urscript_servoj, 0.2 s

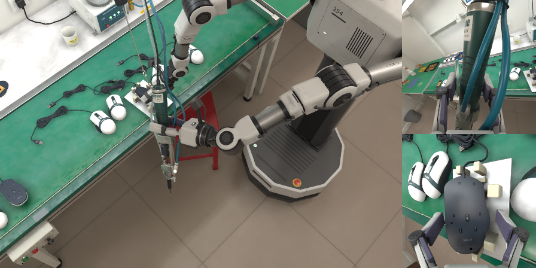R joints 88 25 81 5 28 57, 590 -511 42, 51 -29 -81, -86 -14 -49, 92. L joints 106 -22 36 97 -46 -137, 787 -193 492, 38 -89 -24, -84 -23 -50, 44. Torso joints 834. Camera 1113 252 1532, -33 -29 -90, -71 70 4
servoj([1.5437, 0.4401, 1.4054, 0.0841, 0.4954, 0.9875]) # right
rq_move(11) # right
servoj([1.8449, -0.3853, 0.6214, 1.6982, -0.7995, -2.3915]) # left
rq_move(139) # left
set_torso([0.834])

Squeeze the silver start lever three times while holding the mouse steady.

servoj([1.5732, 0.4460, 1.4557, 0.0929, 0.5219, 0.9685]) # right
rq_move(12) # right
servoj([1.8499, -0.3790, 0.6296, 1.7019, -0.8060, -2.3932]) # left
rq_move(148) # left
